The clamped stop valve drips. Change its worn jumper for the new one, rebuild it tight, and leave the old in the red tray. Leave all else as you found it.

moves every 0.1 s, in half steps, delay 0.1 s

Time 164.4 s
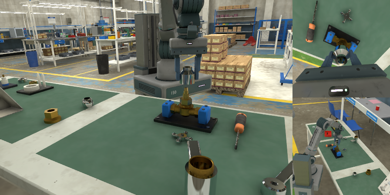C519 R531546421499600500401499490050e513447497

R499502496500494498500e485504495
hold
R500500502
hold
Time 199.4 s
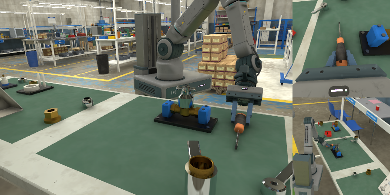C519 R573579408467567434411500545033e575464491

R502432489504522472500
R504434483508538455500
R507442476511550448500
R507448476513556448500
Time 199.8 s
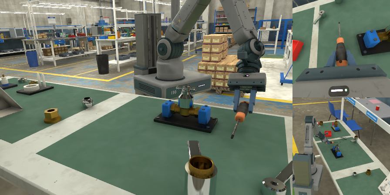C519 R573568406470575440420514558032e566457493

R507454478515558449500
R507452478515560451500
R507452478516562455500
R508452480520564461500
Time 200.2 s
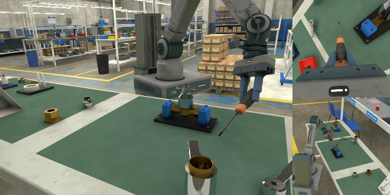C519 R574557402479589459458530586032e554454489

R508454480522566464500
R507452478523568468500
R506452480526568471500
R500458484527566475500
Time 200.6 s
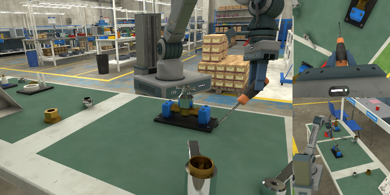C519 R576546397492598484516517597032e548458480

R483482498521552483500
R464506512514536491500
R449502526507518496500
R440484532
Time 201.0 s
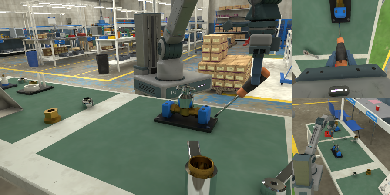C519 R572543397500600499549501587032e544459478

R435472538
R426474542
R431482539
R436490535503500503504
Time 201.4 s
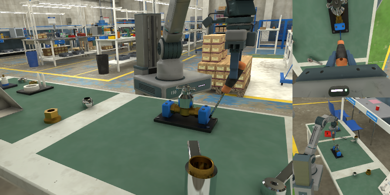C519 R559538405501600499550500587032e537451487

R446496531
R458496524
R476480514
R493458504
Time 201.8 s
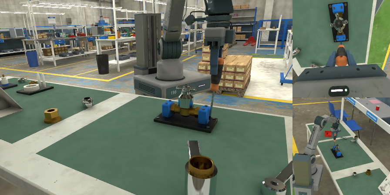C519 R548537410501600500550500587032e534448492

R505440497
R509432496
R511438495
R511450495
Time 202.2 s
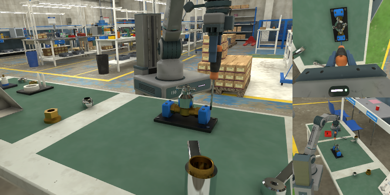C519 R549525410499600500550500587031e534447494

R507472496
R503488497
hold
R500500500
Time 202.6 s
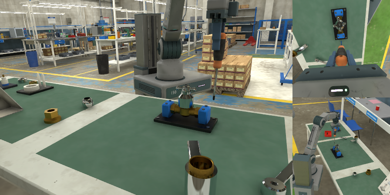C519 R550520409499600500550500587031e535447494

hold
hold
hold
R500474500500474500490
R498448500500446498500
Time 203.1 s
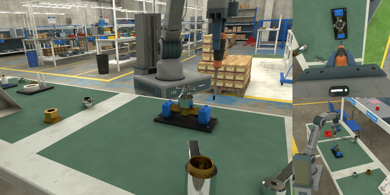C519 R551518409500600500544500590031e535447495

R491436506500422498500
R480446513500410500500
R468464520500404500500
R457480526500402500500
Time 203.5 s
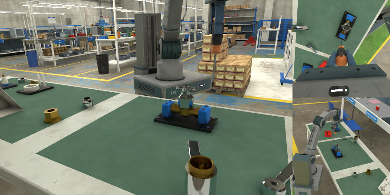C519 R548508411500600500493500600031e532446497

R451490530500400500500
R452494532500400500500
R452496532500402500500
R454498531500404500500
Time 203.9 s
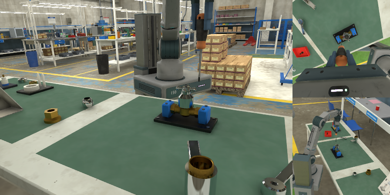C519 R537506418500600500424500565031e527442505

R461502526500412500500
R472508519502428500500
R486508509502458500500
R495504503500484500500
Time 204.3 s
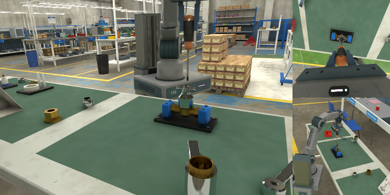C519 R531507422500600501403500523031e525441508

hold
hold
hold
R499506494
R498510490
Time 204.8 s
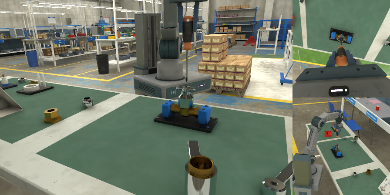C519 R531508422500600501402500520031e525441508

R498514490
R499512496
R500512500
R500510500
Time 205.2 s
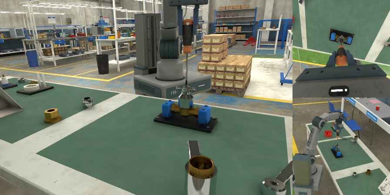C519 R530510421500600501402500520031e524442507

hold
hold
R500510498500544498500
R500510498500588498500
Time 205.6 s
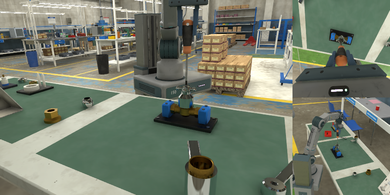C519 R530510421500600501405500530031e524442507

R500510498500610500500
R501510498500612500500
R501510498500612500500
R501510498500612500500
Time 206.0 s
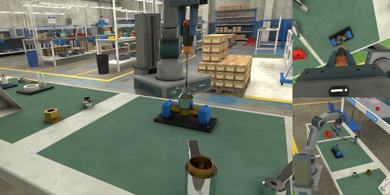C519 R530510421500600500453500588031e526441507

R501510498500614500500
R501510498500614498500
R500510498498612499500
R501510498498612500500
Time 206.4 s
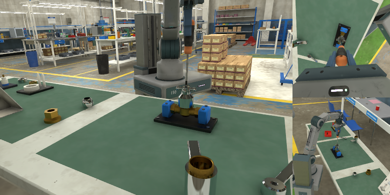C519 R530510421501600500530500595031e528441508

R501510498500614500500
R501510496500614500500
R499510496498612499500
R500510498498612500500
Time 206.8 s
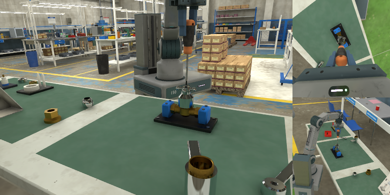C519 R530510421500600500589500545031e530441508

R500510498498612500500
R499510496498614500500
R499508496498614500500
R500508498498612500500e500500500
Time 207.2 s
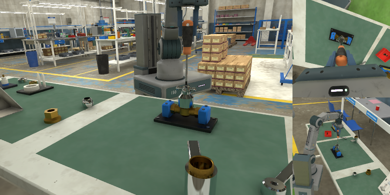C519 R530510421500600500597500477031e531441508

R500508498498612500500
R500508498498612500500
R499508496498614500500
R500508498500614500500
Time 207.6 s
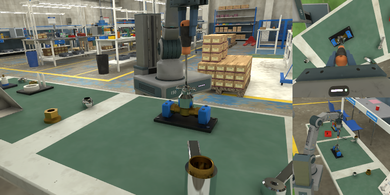C519 R530510421500600500543500410031e532441508

R500508498498612500500
R500508498498612500500
R500508498500612500500
R500508498500614500500
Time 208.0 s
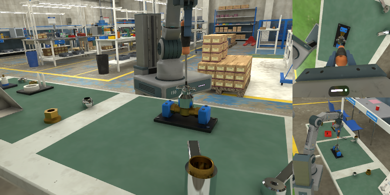C519 R530510421500600500475500403031e533441508

R500508498500614500500
R500508498500612502500
R500508498500612502500
R500508498500606500500
